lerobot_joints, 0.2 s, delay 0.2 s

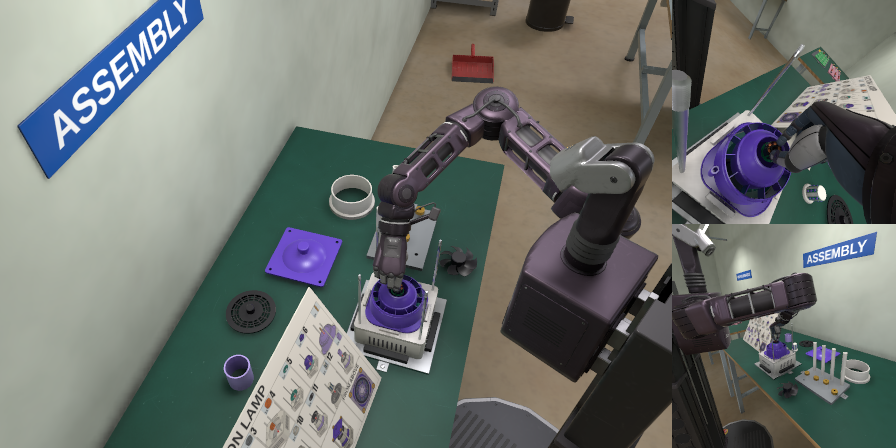R joints 103 20 -109 108 130 -47 -53, 346 76 164, -4 -1 -100, -52 85 1, 3, tips 13 28 104, 13 49 105, 6 37 57, -8 34 51, -18 34 46. Torso joints 645. Base. Camera -56 643 1124, 48 -47 -74, -73 -68 -3
{"j1.pos": 102.6, "j2.pos": 20.3, "j3.pos": -108.6, "j4.pos": 108.3, "j5.pos": 129.5, "j6.pos": -47.2, "j7.pos": -52.6, "grip.pos": 3, "thumb_x.pos": 12.9, "thumb_y.pos": 27.8, "thumb_z.pos": 103.8, "index_x.pos": 13.3, "index_y.pos": 48.9, "index_z.pos": 104.7, "middle_x.pos": 5.5, "middle_y.pos": 36.8, "middle_z.pos": 56.9, "ring_x.pos": -7.9, "ring_y.pos": 34.5, "ring_z.pos": 50.6, "little_x.pos": -17.6, "little_y.pos": 33.7, "little_z.pos": 45.8, "t1.pos": 645.3, "forward.pos": 0.0, "left.pos": 0.0, "turn_left.pos": 0.0}

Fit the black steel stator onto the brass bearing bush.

{"j1.pos": 101.9, "j2.pos": 20.3, "j3.pos": -109.1, "j4.pos": 108.2, "j5.pos": 128.7, "j6.pos": -46.7, "j7.pos": -52.8, "grip.pos": 0, "thumb_x.pos": 13.0, "thumb_y.pos": 30.5, "thumb_z.pos": 103.0, "index_x.pos": 13.7, "index_y.pos": 46.4, "index_z.pos": 103.9, "middle_x.pos": 5.5, "middle_y.pos": 36.8, "middle_z.pos": 57.0, "ring_x.pos": -8.0, "ring_y.pos": 34.4, "ring_z.pos": 50.6, "little_x.pos": -17.3, "little_y.pos": 33.8, "little_z.pos": 46.0, "t1.pos": 645.3, "forward.pos": -0.2, "left.pos": 0.0, "turn_left.pos": 0.0}
